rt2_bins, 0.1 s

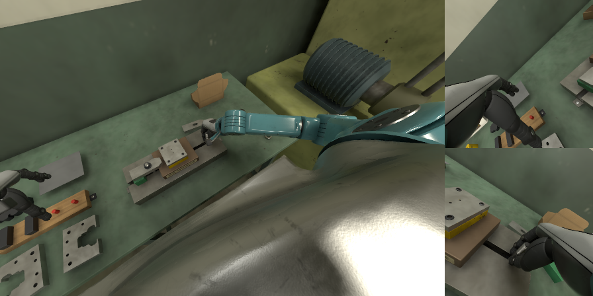R 428 -183 910, 3 20 -98, 100 -6 2, 3, tips 17 38 125, 25 55 126, 7 56 125. L 424 294 1051, 0 0 -100, -100 0 0, 96, tips 15 12 123, 21 -106 124, 4 -106 125. Base. Head -34 59. Camera 96 -38 1441, 42 -28 -86, -55 -83 0

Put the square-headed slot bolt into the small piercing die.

0 128 137 128 128 128 128 255 128 128 128 128 128 128 128 128 128 128 128 128 128 128 128 0 128 128 128 128 128 128 128 128 128 128 128 128 128 128
